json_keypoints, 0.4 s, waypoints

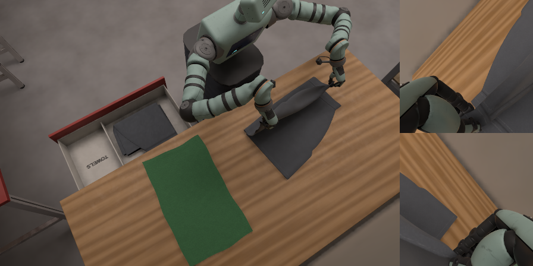R 544 -216 394, -15 0 -99, 99 -1 -15, 0, tips 14 24 104, 17 36 103, 4 37 105. L 541 221 276, -9 0 -100, -100 1 9, 0, tips 12 -31 105, 18 -44 106, 3 -44 105. Base. Camera 798 -688 1424, -34 21 -92, 58 81 -3
{"right": {"points": [561.5, -216.6, 513.2, 534.1, -216.3, 395.9, 553.9, -216.4, 393.0], "thumb": [13.9, 24.3, 103.8], "index": [17.3, 35.9, 103.2], "middle": [3.5, 36.7, 104.6]}, "left": {"points": [551.4, 221.1, 395.7, 530.7, 221.4, 277.1, 550.6, 221.2, 275.3], "thumb": [12.4, -31.5, 105.0], "index": [18.0, -43.8, 105.9], "middle": [2.9, -43.7, 105.4]}, "base": [0.0, 0.0, 0.000]}

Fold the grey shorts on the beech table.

{"right": {"points": [602.7, -214.8, 487.8, 576.1, -214.5, 370.4, 595.9, -214.7, 367.6], "thumb": [17.6, 59.1, 86.8], "index": [14.2, 16.2, 90.0], "middle": [4.9, 26.1, 97.8]}, "left": {"points": [565.0, 221.8, 384.3, 539.8, 221.7, 266.5, 559.7, 221.7, 264.0], "thumb": [17.7, -69.4, 82.9], "index": [15.3, -19.0, 91.7], "middle": [4.3, -30.8, 98.2]}, "base": [0.3, -0.1, 0.000]}
